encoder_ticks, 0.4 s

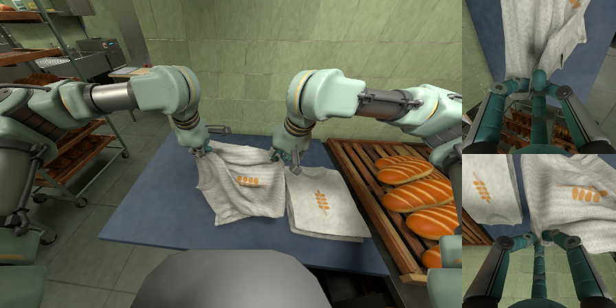R joints 103 38 -82 125 128 -121 74, 459 -153 324, 34 -3 -94, 56 81 18, 4, tips 0 -10 146, 11 6 146, -6 4 148. L joints 103 31 -83 118 123 -114 148, 484 96 324, 34 -4 -94, -86 -41 -30, 19, tips 0 -3 143, 13 -14 144, 27 16 123. Torso joints 410. Base. Head 0 42. Camera 111 0 651, 74 0 -67, 0 -100 0
3216,2483,1115,3475,3509,668,2889,4,0,-10,146,11,6,146,-6,4,148,3214,2401,1100,3390,3449,748,3733,19,0,-3,143,13,-14,144,27,16,123,410,0,0,2048,2048,2527

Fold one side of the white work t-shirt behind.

3266,2481,1109,3487,3537,668,2915,41,0,20,124,-25,-14,113,33,-19,108,3254,2408,1105,3406,3473,742,3723,32,0,-22,126,-17,10,119,27,16,123,410,0,0,2048,2048,2527
